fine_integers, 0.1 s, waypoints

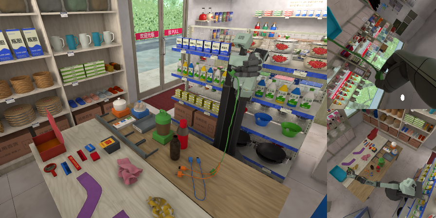R 890 -27 786, 61 -78 -8, 79 61 5, 10, tips 21 36 148, 21 76 150, 8 54 76, -14 52 68. Base. Camera 1729 -18 1043, -80 -34 -49, -39 92 -1
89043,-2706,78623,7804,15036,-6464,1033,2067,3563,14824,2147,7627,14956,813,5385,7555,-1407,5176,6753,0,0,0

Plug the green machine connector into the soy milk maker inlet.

85853,-5496,79785,7724,14865,-6492,0,2331,6058,14027,2456,5300,14108,814,5347,7576,-1411,5183,6755,-1,0,0
